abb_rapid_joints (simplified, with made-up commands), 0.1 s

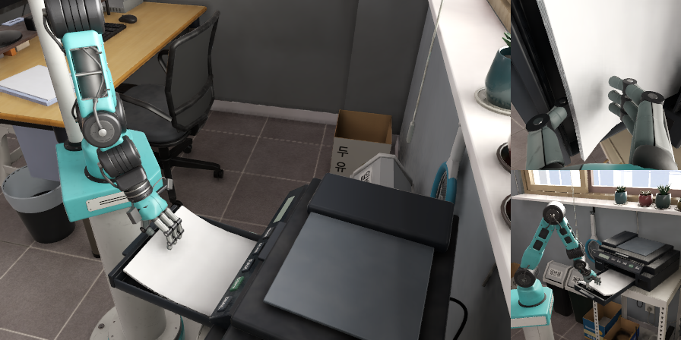R joints 93 25 143 -16 -7 -43, 85 -373 61, 26 -33 -91, 60 -68 42, 36, tips 0 -29 122, 19 22 123, 0 22 123, -19 22 123. Camera -21 -1130 795, 33 74 -59, 92 -40 0
MoveAbsJ [93.0,25.4,142.6,-16.2,-6.7,-43.4], v10, fine, tool0;
g_MoveTo 36.2;
Set_thumb [0.0,-29.4,121.6];
Set_index [19.3,22.3,122.5];
Set_middle [0.0,21.6,122.6];
Set_ring [-19.3,22.2,122.8];

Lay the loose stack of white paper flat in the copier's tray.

MoveAbsJ [93.0,24.4,142.4,-15.2,-4.2,-42.8], v40, fine, tool0;
g_MoveTo 46.5;
Set_thumb [0.0,-35.9,120.8];
Set_index [19.3,25.1,123.3];
Set_middle [0.0,26.4,122.7];
Set_ring [-19.3,25.3,122.9];
